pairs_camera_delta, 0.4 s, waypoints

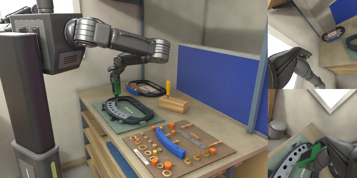R -118 -25 1278, 4 93 36, -49 -30 82, 37, tips 7 11 104, 18 58 106, 3 62 106, -12 64 102, -23 53 92. L -521 -347 1382, 3 94 33, -54 30 -79, 81, tips 13 10 103, 18 -89 104, 3 -90 105, -11 -90 102, -24 -88 86. Base. Camera 609, -2 -94 -33

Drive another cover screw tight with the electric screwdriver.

R: position x=+3 y=+0 z=-3 rotation rx=-0.4 ry=-11.2 rz=-4.0 grip=-15 thumb thumb_x=+14 thumb_y=+21 thumb_z=-3 index index_x=-1 index_y=-10 index_z=-2 middle middle_x=-1 middle_y=-9 middle_z=-2 ring ring_x=+0 ring_y=-5 ring_z=-1 little little_x=+0 little_y=+0 little_z=+0 | L: position x=+1 y=+0 z=+1 | base forward=+0 left=+0 turn_left=+0.0
